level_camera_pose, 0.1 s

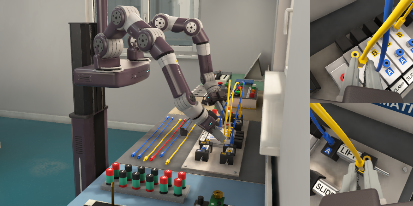R 259 441 1261, 66 71 24, 34 0 -94, 12. L 345 445 1606, 31 71 -63, -89 -1 -45, 12. Base. Camera 559, 0 23 97, 100 0 0
R565610565566571524534500406012 L586611652531571437411499455012 B500500500

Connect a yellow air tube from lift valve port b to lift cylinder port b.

R572612565567570523533500406000 L592614647532571437411500455000
